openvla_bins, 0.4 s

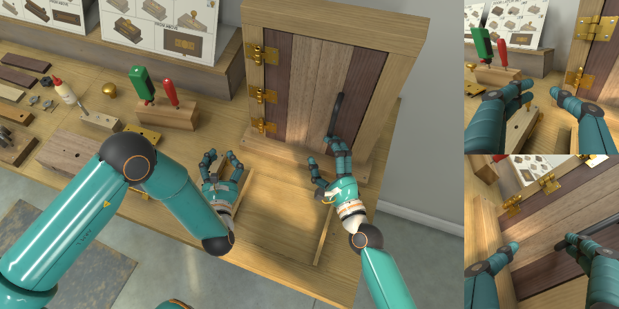R 225 -6 852, -28 -82 49, 35 -57 -75, 75, tips 0 -46 146, 12 44 146, -12 47 147. L -28 5 898, 2 -79 61, 100 -5 -9, 25, tips 0 22 145, 12 -21 147, -12 -20 147. Base. Camera 1714, -10 -51 -86

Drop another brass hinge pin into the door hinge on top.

128 128 128 128 128 128 150 128 128 128 128 128 128 128 128 128 113 141 158 127 122 117 51 128 128 128 128 128 128 128 128 128 128 128 128
